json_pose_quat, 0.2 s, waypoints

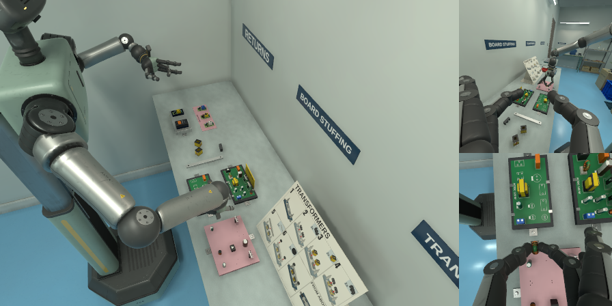R 484 -278 98, 1 41 -91, 100 0 1, 6, tips 0 -14 145, 23 85 143, 0 10 147, -23 82 144. L 429 292 410, 33 -94 -9, -94 -33 -1, 39, tips 0 29 145, 23 -99 132, 0 -28 146, -23 -99 132. Base. Camera 346 -901 1125, 22 64 -73, 94 -33 0
{"right": {"position": [0.484, -0.278, 0.098], "rotation": [0.144, -0.692, -0.690, -0.152], "gripper": 0.006, "thumb": [0.000, -0.014, 0.145], "index": [0.023, 0.085, 0.143], "middle": [0.000, 0.010, 0.147], "ring": [-0.023, 0.082, 0.144]}, "left": {"position": [0.429, 0.292, 0.410], "rotation": [0.388, 0.601, -0.429, 0.551], "gripper": 0.039, "thumb": [0.000, 0.029, 0.145], "index": [0.023, -0.099, 0.132], "middle": [0.000, -0.028, 0.146], "ring": [-0.023, -0.099, 0.132]}, "base": [0.000, 0.000, 0.000]}

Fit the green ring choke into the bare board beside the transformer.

{"right": {"position": [0.476, -0.220, 0.099], "rotation": [0.145, -0.692, -0.690, -0.154], "gripper": 0.000, "thumb": [0.000, -0.005, 0.141], "middle": [0.000, -0.003, 0.141], "ring": [-0.023, 0.081, 0.144]}, "left": {"rotation": [0.389, 0.601, -0.429, 0.552], "thumb": [0.000, 0.030, 0.145], "index": [0.023, -0.103, 0.128], "middle": [0.000, -0.027, 0.146], "ring": [-0.023, -0.103, 0.128]}}
